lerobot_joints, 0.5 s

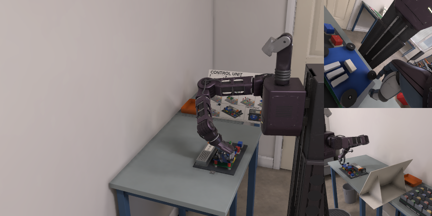R joints 88 8 -112 105 122 -68 -96, 276 53 64, 0 0 -100, -100 1 0, 17, tips 13 19 104, 13 60 105, 6 36 63, -8 34 55, -18 33 50. Torso joints 651. Base. Camera 288 1503 992, 17 -90 -41, -98 -17 -5
{"j1.pos": 87.9, "j2.pos": 8.1, "j3.pos": -112.0, "j4.pos": 104.6, "j5.pos": 121.6, "j6.pos": -68.1, "j7.pos": -96.0, "grip.pos": 21, "thumb_x.pos": 13.1, "thumb_y.pos": 18.7, "thumb_z.pos": 104.1, "index_x.pos": 12.5, "index_y.pos": 60.4, "index_z.pos": 105.4, "middle_x.pos": 5.5, "middle_y.pos": 36.2, "middle_z.pos": 62.5, "ring_x.pos": -8.5, "ring_y.pos": 33.7, "ring_z.pos": 55.2, "little_x.pos": -18.0, "little_y.pos": 32.7, "little_z.pos": 49.6, "t1.pos": 651.2, "forward.pos": 0.0, "left.pos": 0.0, "turn_left.pos": 0.0}

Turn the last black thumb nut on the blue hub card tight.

{"j1.pos": 89.3, "j2.pos": 10.6, "j3.pos": -114.3, "j4.pos": 113.3, "j5.pos": 119.3, "j6.pos": -63.2, "j7.pos": -91.5, "grip.pos": 20, "thumb_x.pos": 12.4, "thumb_y.pos": 18.8, "thumb_z.pos": 104.2, "index_x.pos": 12.4, "index_y.pos": 60.2, "index_z.pos": 105.0, "middle_x.pos": 4.7, "middle_y.pos": 36.3, "middle_z.pos": 61.8, "ring_x.pos": -8.5, "ring_y.pos": 33.6, "ring_z.pos": 55.3, "little_x.pos": -17.8, "little_y.pos": 32.9, "little_z.pos": 49.6, "t1.pos": 649.5, "forward.pos": 0.1, "left.pos": -0.1, "turn_left.pos": 0.0}
